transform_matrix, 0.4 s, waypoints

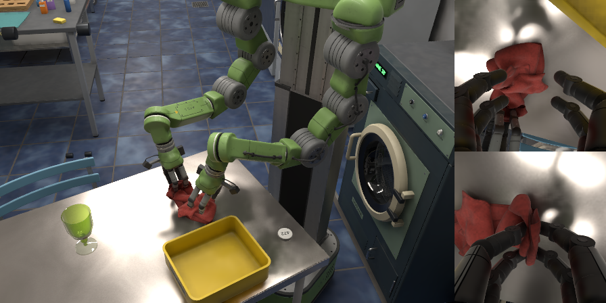R 418 -182 43, -5 24 -97, -34 -92 -21, 3, tips 18 -7 148, 18 12 147, -18 8 148, -18 -9 148. L 450 -36 88, 4 -30 -95, 98 19 -2, 56, tips 18 36 146, 18 -36 146, -18 -36 146, -18 36 146. Base. Camera 1125 638 1016, -60 -51 -61, -65 76 0
right matrix: 0.941 -0.335 -0.048 0.418 -0.315 -0.919 0.238 -0.182 -0.124 -0.208 -0.970 0.043; gripper: 0.003; thumb: 0.018 -0.007 0.148; index: 0.018 0.012 0.147; middle: -0.018 0.008 0.148; ring: -0.018 -0.009 0.148
left matrix: -0.185 0.982 0.036 0.450 0.935 0.188 -0.302 -0.036 -0.304 -0.022 -0.952 0.088; gripper: 0.056; thumb: 0.018 0.036 0.146; index: 0.018 -0.036 0.146; middle: -0.018 -0.036 0.146; ring: -0.018 0.036 0.146
base: 0.000 0.000 0.000

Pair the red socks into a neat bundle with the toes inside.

right matrix: 0.936 -0.348 -0.048 0.418 -0.323 -0.907 0.269 -0.185 -0.137 -0.236 -0.962 0.033; gripper: 0.000; thumb: 0.018 0.026 0.125; index: 0.018 -0.033 0.117; middle: -0.018 -0.035 0.116; ring: -0.018 0.035 0.115
left matrix: -0.197 0.980 -0.003 0.463 0.932 0.186 -0.311 -0.070 -0.304 -0.064 -0.951 0.067; thumb: 0.018 0.035 0.147
